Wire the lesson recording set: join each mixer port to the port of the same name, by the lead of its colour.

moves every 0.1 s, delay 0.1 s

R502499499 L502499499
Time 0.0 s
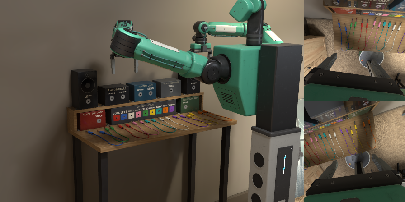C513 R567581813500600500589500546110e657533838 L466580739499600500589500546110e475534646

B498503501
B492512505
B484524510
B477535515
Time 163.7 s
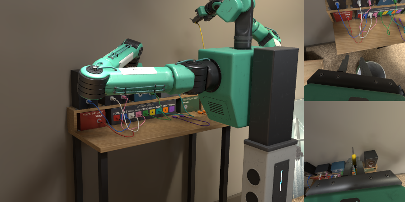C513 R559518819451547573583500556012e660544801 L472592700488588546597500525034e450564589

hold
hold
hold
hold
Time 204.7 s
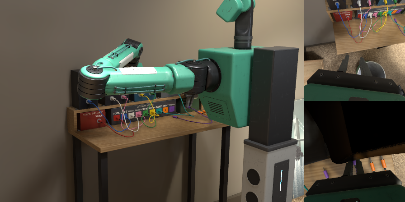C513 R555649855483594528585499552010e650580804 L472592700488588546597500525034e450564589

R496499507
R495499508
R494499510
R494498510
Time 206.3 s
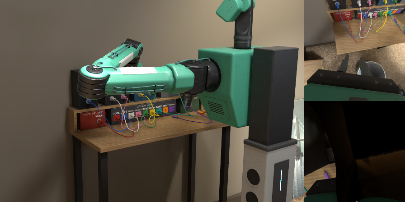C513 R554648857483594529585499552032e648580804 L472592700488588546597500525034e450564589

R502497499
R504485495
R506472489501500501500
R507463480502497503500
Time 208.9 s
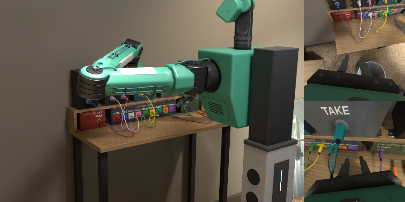C513 R541642836451577542565500576032e659582803 L472592700488588546597500525034e450564589

R500523498500503500500
R497527494
R494523491
R490514486e488509499
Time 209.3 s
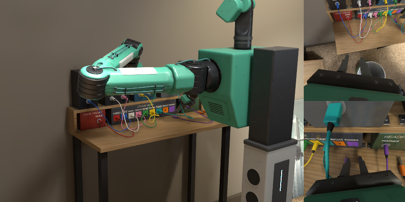C513 R539652834453577543567500574025e657587802 L472592700488588545597500525034e450564589

R487506483e485505500
R489507487e487506500
R495512493e491508499
R499509497
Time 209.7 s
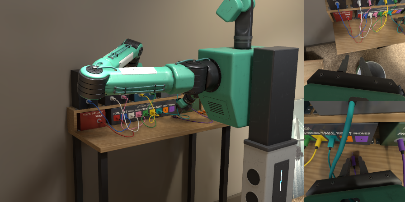C513 R534657829453577543567500574025e652590802 L472592700488588546597500525034e450564589

R501504499
hold
hold
hold
hold
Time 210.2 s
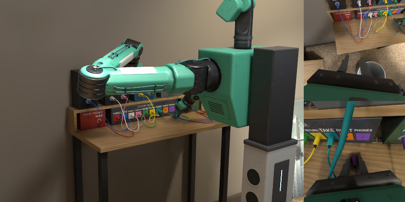C513 R534658828452577543567500574025e651592801 L472592700488588546597500525034e450564589

R501501500500500500475
hold
hold
hold
hold
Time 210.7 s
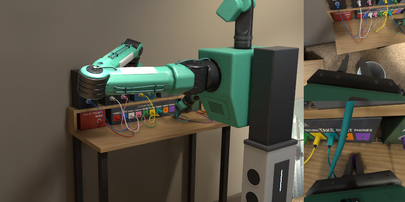C513 R534658828452577543567500574010e651592801 L472592700488588546597500525034e450564589

hold
R502499498
R510490491
R519480484500501500500
R519471485500505500500
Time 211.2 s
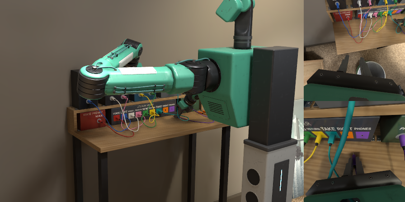C513 R537656826453577543567500574010e653591801 L472592700488588545597500525034e450564589

R514471490500509500500
R506490499500514500500e491497502
R499509505500517499500e480507501
R497511506500511499500
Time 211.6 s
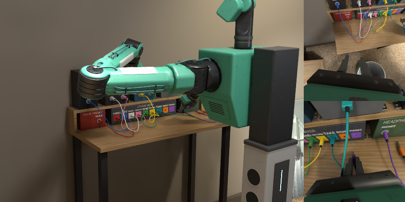C513 R541649823460577550578500562010e656588802 L472592700488588546597500525034e450564589

R499504502500504500500
R501499500
hold
hold
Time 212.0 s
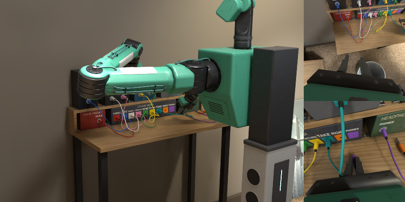C513 R541651825464577553582499557010e652591802 L472592700488588546597500525034e450564589

hold
hold
hold
R497498511
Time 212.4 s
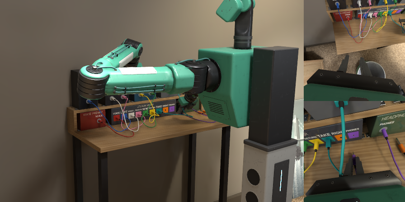C513 R541651825464577553582499557010e652591802 L472592700488588546597500525034e450564589

R492497522500501501500
R489496526
R489496524499501500500
R491497518e486495502
